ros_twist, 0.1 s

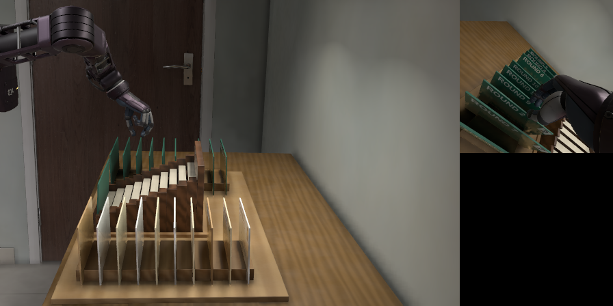R 464 -42 162, 0 -1 -100, 100 0 0, 12, tips 12 27 104, 20 52 106, 6 52 105, -8 33 55, -18 33 50. Base. Camera 567 -1555 521, 10 96 -26, 100 -9 4

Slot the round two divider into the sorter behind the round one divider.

twist: {linear: {x: -0.005, y: -0.003, z: -0.050}, angular: {x: 0.00, y: 0.00, z: 0.00}}
gripper: {position: 0.013}
thumb: {thumb_x: 0.000, thumb_y: 0.000, thumb_z: 0.000}
index: {index_x: 0.000, index_y: 0.000, index_z: 0.000}
middle: {middle_x: 0.000, middle_y: 0.000, middle_z: 0.000}
ring: {ring_x: 0.000, ring_y: 0.000, ring_z: 0.000}
little: {little_x: 0.000, little_y: 0.000, little_z: 0.000}
cmd_vel: {linear: {x: 0.000, y: 0.000}, angular: {z: 0.00}}
